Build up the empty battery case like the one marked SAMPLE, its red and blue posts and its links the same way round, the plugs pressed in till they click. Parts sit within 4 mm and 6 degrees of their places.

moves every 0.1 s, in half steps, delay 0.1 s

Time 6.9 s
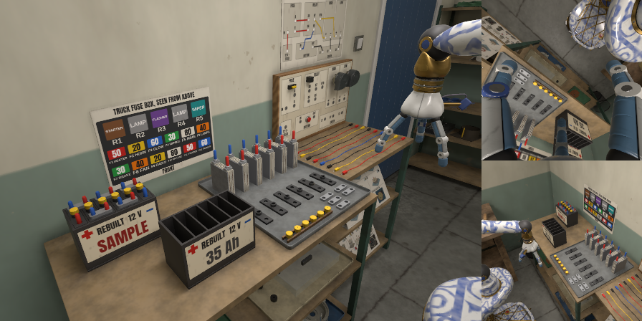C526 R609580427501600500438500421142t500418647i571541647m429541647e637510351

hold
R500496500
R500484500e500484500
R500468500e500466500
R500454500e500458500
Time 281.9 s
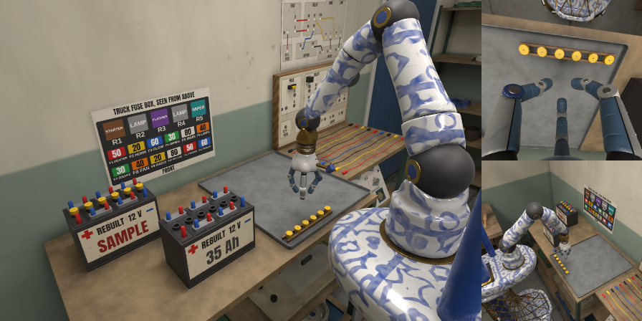C526 R551636466500600500405500468035t500475647i522513647m478513647e587507436

R585550522502460499500
R573542519502464499500
R553530515502474499500
R530516508502486499500
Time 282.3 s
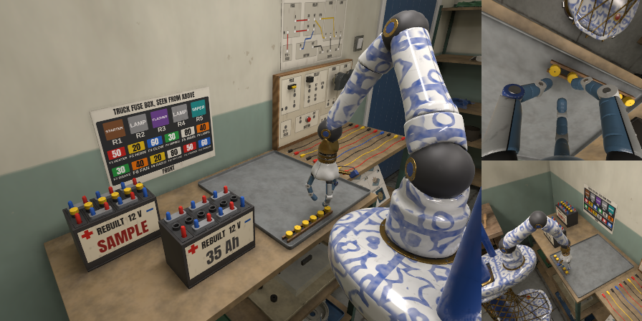C526 R569647471500600500419500441035t500475647i522513647m478513647e598514443

hold
hold
hold
R501514497
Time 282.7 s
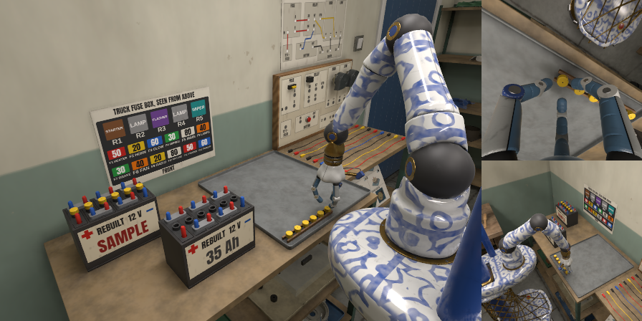C526 R572649472500600501423500436035t500475647i522513647m478513647e600515444

R502528495497500499500
R501530497
R500526500
R500514500
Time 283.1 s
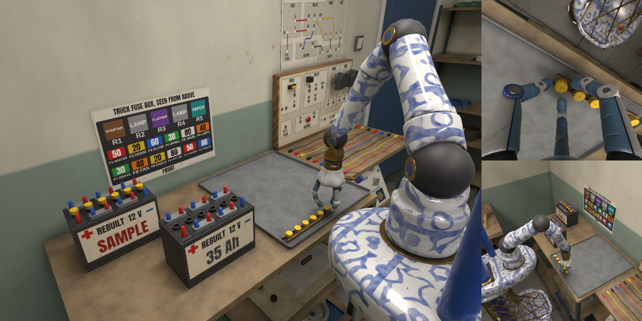C526 R573654471500600499423500436035t500475647i522513647m478513647e598518447

R500504500
hold
hold
Rt500505500i495497500m505497500
Rt500511500i490494500m510494500
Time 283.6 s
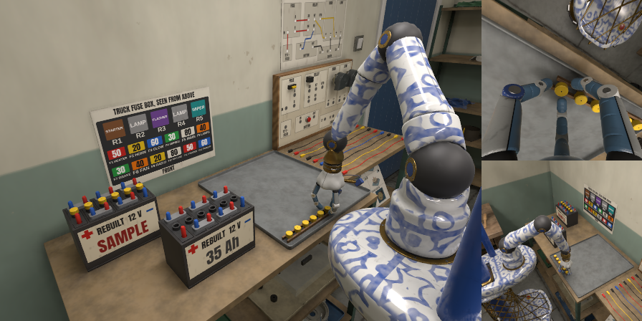C526 R573656471500600500423500436035t500475647i522513647m478513647e597519448

Rt500512500i490494500m511493500
Rt500505500i497498499m503498499
Rt500504497i494496496m507496495
Rt500509494i487492492m513492491
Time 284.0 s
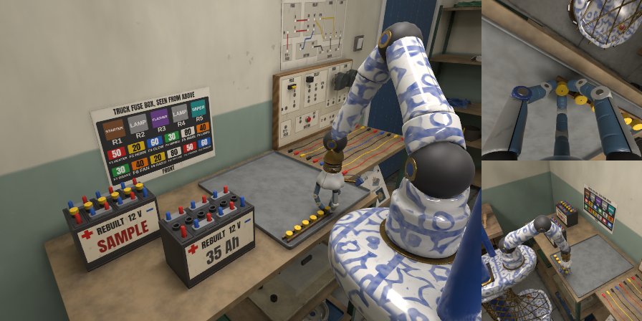C526 R573656471500600500423500436020t500483648i516509647m484509648e597519448

Rt500513492i482490489m518489488
Ri483491490m517490490
Rm516490491
hold
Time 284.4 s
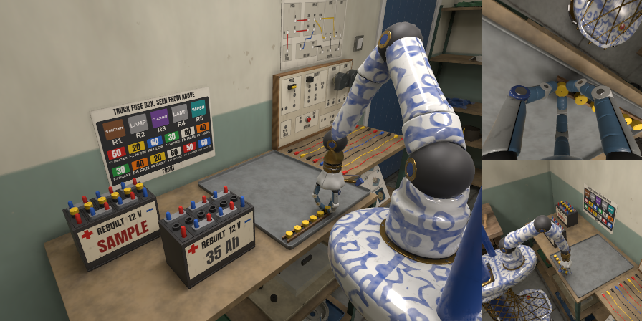C526 R573656471500600500423500436017t500484645i515508646m486509645e597519448

R500498500
R500494500
R500488500
R500482500
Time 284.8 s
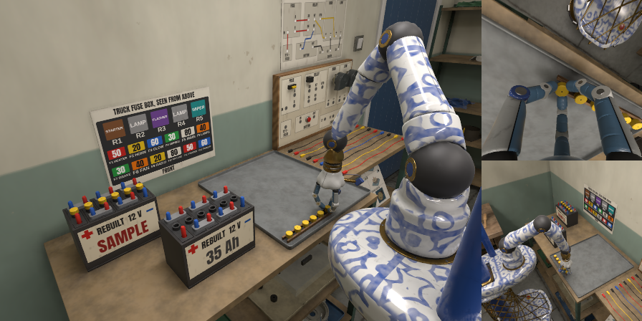C526 R573655471500600500423500436017t500484645i515508646m486509646e597519448

R500478500
R500472500
R497460497
R493448494
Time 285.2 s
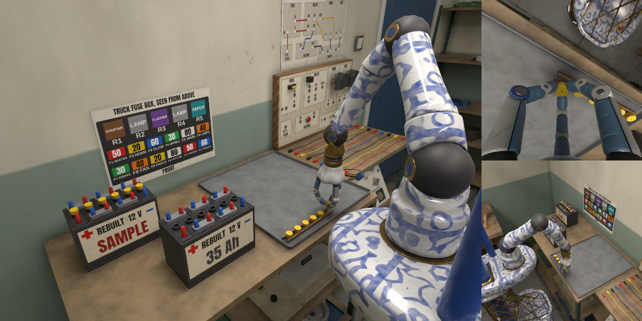C526 R573649471501600500423500436017t500484645i515508646m486509646e599516445

R476440487
R448436473
R430440462
R422448459
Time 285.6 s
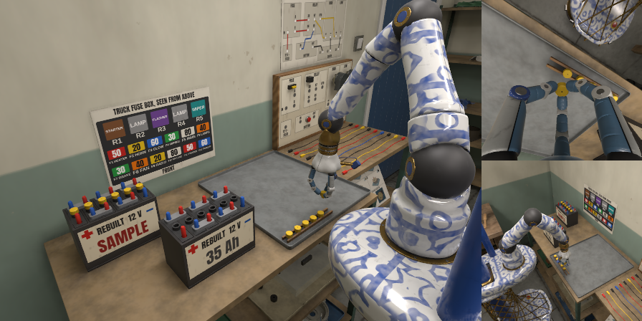C526 R565636467501600500423501436017t500484645i515508646m486509646e599507437

R419452458t500512494i483492490m515489491
R419452458
R419452458
R421452457
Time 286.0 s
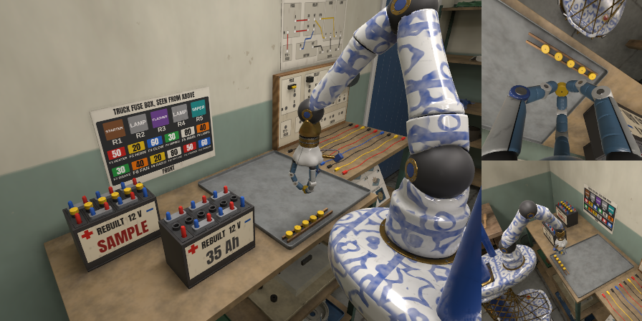C526 R549626459501600500423501436017t500484645i515508646m486508646e591501429

R421452457
R422452459e476492482
R419454458e476496487
R417460459
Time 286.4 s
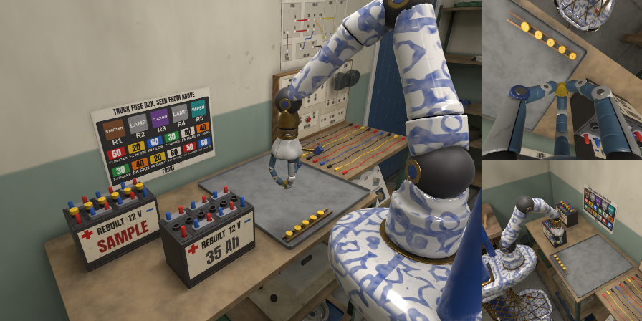C526 R532616450501600500423501436017t500484645i514508646m486508646e585498423

R414466456
R412474452
R412482452
R410490453
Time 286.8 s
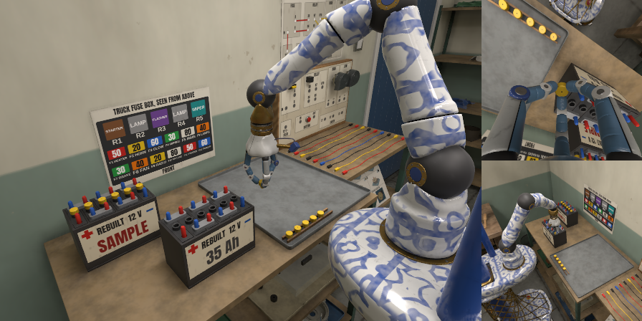C526 R511608439501600500423501436017t500484645i514508646m486508646e576499421

R408498454
R408502454
R410504453
R409504451
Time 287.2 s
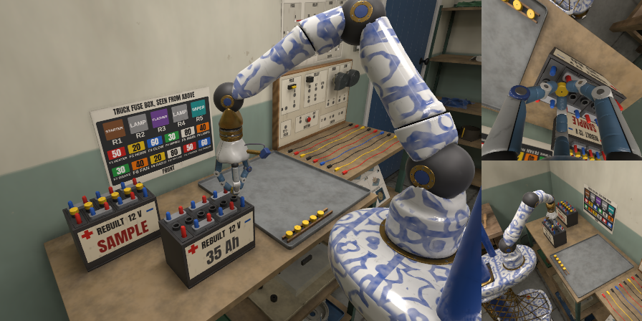C526 R493607431501600500423501436017t500484645i514508646m486508646e563504422

R409504451
R408504452
R408504454501502502500
R410504453
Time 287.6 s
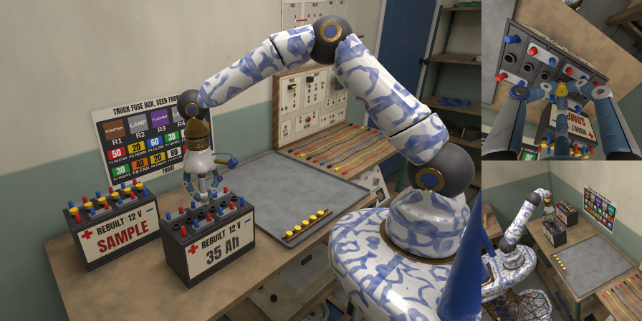C526 R470608419501600500423501436017t500484645i514508646m486508646e547513420

R419504458e440552479
R434504467
R458502480
R482500490
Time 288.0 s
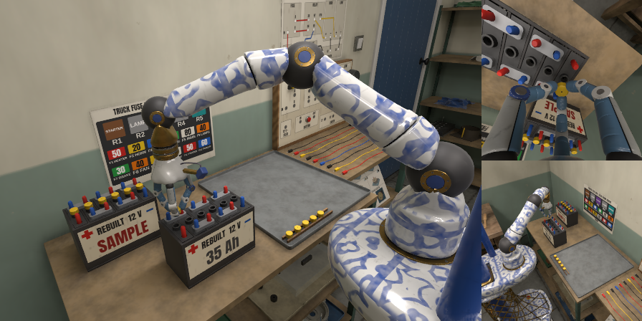C526 R454609410501600500423501437017t500484645i514508645m486508646e533525415

hold
R501498502499500503500
hold
hold
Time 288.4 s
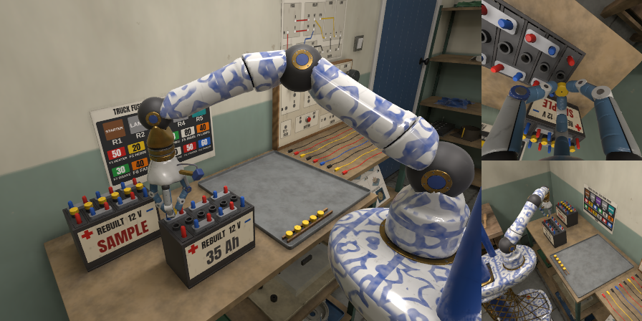C526 R453609410500600500423500437017t500484645i514508645m486508646e531526414

R503516501498500496500
R504532505497500495500
R503534505497500495500
R503528503498500496500
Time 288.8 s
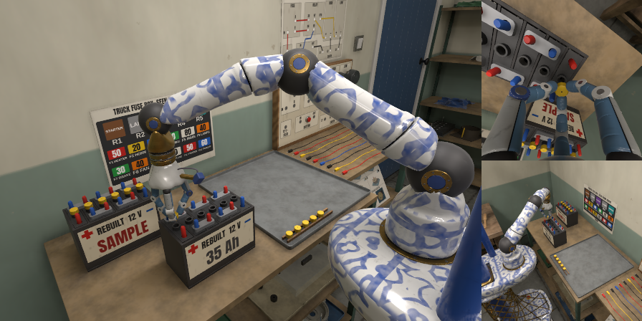C526 R453613411503600499423501437017t500484645i514508645m486508646e530528415

R502522499
R502518499
R500518500i483493491m515489492
R500520500
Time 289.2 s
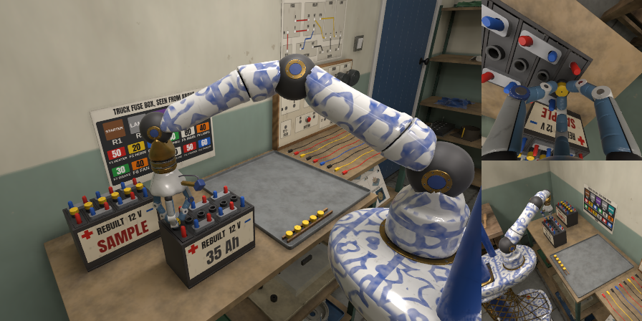C526 R454618411504600498423502437017t500484645i514508645m486508646e529531415

R500524500
R500530500
R501528502t500512495i484491491m517490491
hold
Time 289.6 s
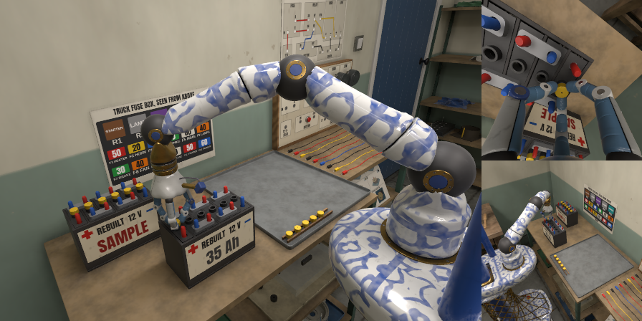C526 R454619410503600499423501437017t500484645i514508645m486508645e529531416

hold
R501512502
R501500502
R501494502
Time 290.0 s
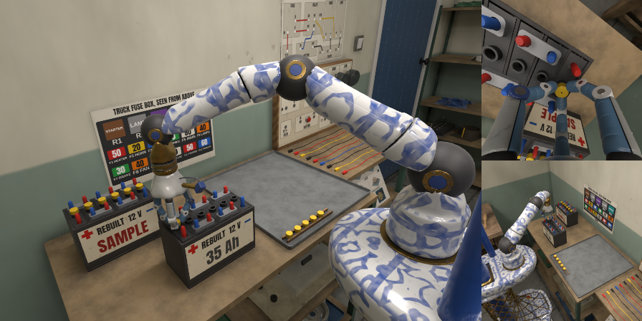C526 R454619410503600499423502437017t500484645i514508645m486508645e529531416

R503492501
hold
R500496500
hold
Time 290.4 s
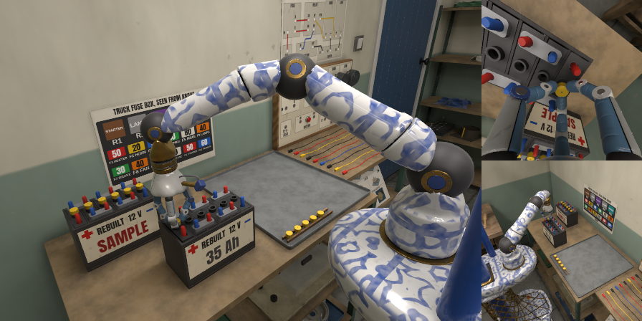C526 R454618411504600498423502437017t500484646i514508645m486508646e529530415

hold
R500504500t500509496i488493494m513492493
R500508500t500503499i496497498m505497498
Rt500499500i501500500m499500500
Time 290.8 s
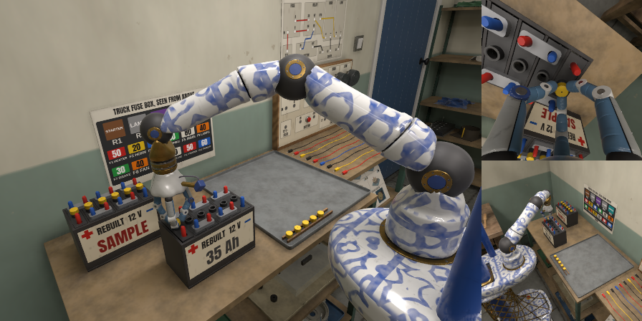C526 R454618410504600498423502437018t500483646i515508645m486508646e529531415

Rt500499500i501501500m499501500
Rt500498500i501501500m498501500
Rt500498500i501501500m498501500
Rt500496500i503502500m497502500
R503498501
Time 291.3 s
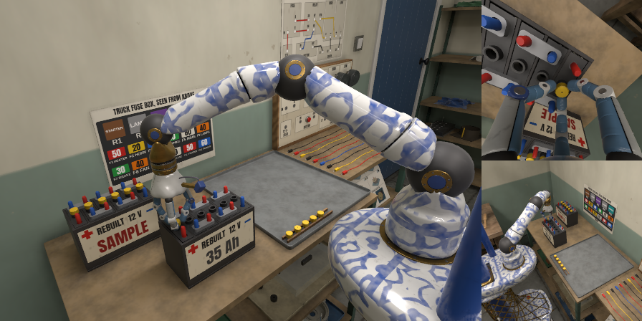C526 R454619410504600498423502437022t500481646i517509646m484509646e529531415

R502488499m497502500
R500476500t500498500
R500468500502500504500i501501500m498501500
R502468499503500507500i501501501
